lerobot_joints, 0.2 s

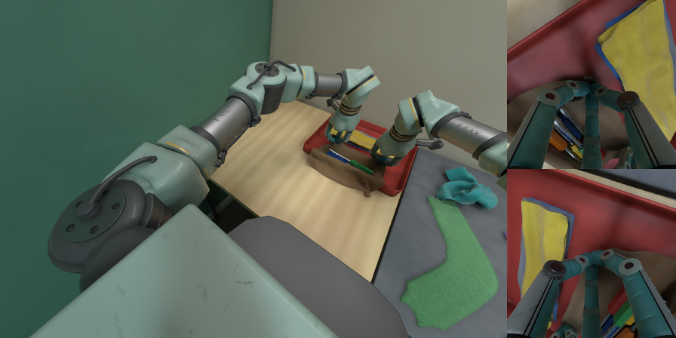R joints 94 5 -102 57 -127 87 44, 693 -42 39, 36 -9 -93, -90 21 -37, 0, tips 0 -5 147, 8 2 147, -8 5 148. L joints 94 15 -102 57 -116 86 17, 693 128 39, 25 0 -97, 97 -1 25, 0, tips 0 5 148, 9 -6 147, -7 -3 148. Torso joints 251. Base. Camera 87 50 482, 49 41 -77, 64 -77 0
{"right_j1.pos": 93.8, "right_j2.pos": 5.0, "right_j3.pos": -101.9, "right_j4.pos": 57.4, "right_j5.pos": -127.0, "right_j6.pos": 87.4, "right_j7.pos": 43.5, "right_grip.pos": 0, "right_thumb_x.pos": 0.0, "right_thumb_y.pos": -4.8, "right_thumb_z.pos": 147.3, "right_index_x.pos": 7.6, "right_index_y.pos": 2.3, "right_index_z.pos": 146.9, "right_middle_x.pos": -8.4, "right_middle_y.pos": 5.0, "right_middle_z.pos": 147.8, "left_j1.pos": 94.4, "left_j2.pos": 15.3, "left_j3.pos": -101.7, "left_j4.pos": 56.8, "left_j5.pos": -115.5, "left_j6.pos": 86.2, "left_j7.pos": 17.1, "left_grip.pos": 0, "left_thumb_x.pos": 0.0, "left_thumb_y.pos": 5.3, "left_thumb_z.pos": 147.8, "left_index_x.pos": 9.4, "left_index_y.pos": -5.9, "left_index_z.pos": 147.1, "left_middle_x.pos": -6.6, "left_middle_y.pos": -2.7, "left_middle_z.pos": 147.9, "t1.pos": 251.5, "forward.pos": 0.0, "left.pos": 0.0, "turn_left.pos": 0.0}

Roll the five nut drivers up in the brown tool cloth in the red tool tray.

{"right_j1.pos": 93.8, "right_j2.pos": 6.7, "right_j3.pos": -100.9, "right_j4.pos": 59.7, "right_j5.pos": -126.1, "right_j6.pos": 86.3, "right_j7.pos": 41.6, "right_grip.pos": 6, "right_thumb_x.pos": 0.0, "right_thumb_y.pos": 10.6, "right_thumb_z.pos": 137.8, "right_index_x.pos": -11.0, "right_index_y.pos": -6.6, "right_index_z.pos": 134.6, "right_middle_x.pos": 11.2, "right_middle_y.pos": -6.9, "right_middle_z.pos": 134.5, "left_j1.pos": 94.5, "left_j2.pos": 16.4, "left_j3.pos": -101.2, "left_j4.pos": 58.1, "left_j5.pos": -114.8, "left_j6.pos": 85.9, "left_j7.pos": 15.4, "left_grip.pos": 6, "left_thumb_x.pos": 0.0, "left_thumb_y.pos": -10.6, "left_thumb_z.pos": 138.9, "left_index_x.pos": -9.1, "left_index_y.pos": 4.7, "left_index_z.pos": 135.3, "left_middle_x.pos": 13.4, "left_middle_y.pos": 7.8, "left_middle_z.pos": 134.8, "t1.pos": 251.5, "forward.pos": 0.0, "left.pos": 0.0, "turn_left.pos": 0.0}
